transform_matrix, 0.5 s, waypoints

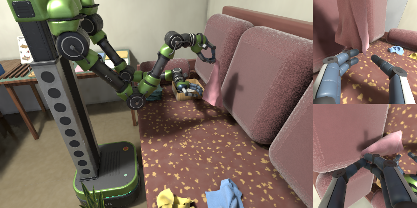R 715 -160 1112, 69 1 -72, -71 -19 -68, 0, tips 0 -5 145, 12 7 147, -12 2 147. L 664 -135 894, 58 -80 -14, -81 -58 0, 28, tips 0 23 145, 12 -22 146, -12 -22 146. Base. Camera 322 -1043 1454, 9 83 -55, 99 -14 -5
right matrix: 0.139 -0.707 0.693 0.715 -0.983 -0.186 0.007 -0.160 0.124 -0.682 -0.721 1.112; gripper: 0.000; thumb: 0.000 -0.005 0.145; index: 0.012 0.007 0.147; middle: -0.012 0.002 0.147
left matrix: 0.081 -0.812 0.578 0.664 -0.116 -0.584 -0.804 -0.135 0.990 -0.002 -0.141 0.894; gripper: 0.028; thumb: 0.000 0.023 0.145; index: 0.012 -0.022 0.146; middle: -0.012 -0.022 0.146
base: 0.000 0.000 0.000

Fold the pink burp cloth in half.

right matrix: 0.138 -0.708 0.693 0.715 -0.983 -0.185 0.007 -0.160 0.123 -0.682 -0.721 1.112; thumb: 0.000 0.020 0.129; index: 0.012 -0.016 0.136; middle: -0.012 -0.018 0.135
left matrix: 0.082 -0.811 0.579 0.686 -0.116 -0.584 -0.803 -0.162 0.990 -0.002 -0.142 0.890; gripper: 0.029; thumb: 0.000 0.024 0.145
